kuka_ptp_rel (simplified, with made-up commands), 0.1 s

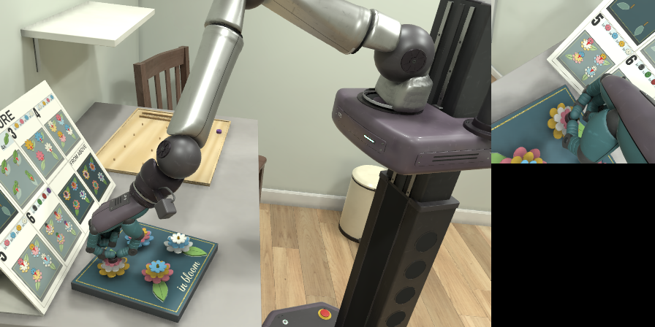R joints 16 73 35 88 55 -33 -71, 642 80 870, 0 0 -100, 100 -10 0, 0, tips 17 35 106, 20 50 105, 7 44 71, -10 40 63, -21 40 56. Torso joints 830. Base. Camera 660 720 1429, -33 -82 -48, -94 31 11

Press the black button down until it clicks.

PTP_REL {A1 0.02, A2 -0.32, A3 0.00, A4 0.22, A5 0.22, A6 0.03, A7 -0.07}
SET_little({little_x -1.0, little_y 0.1, little_z -0.4})
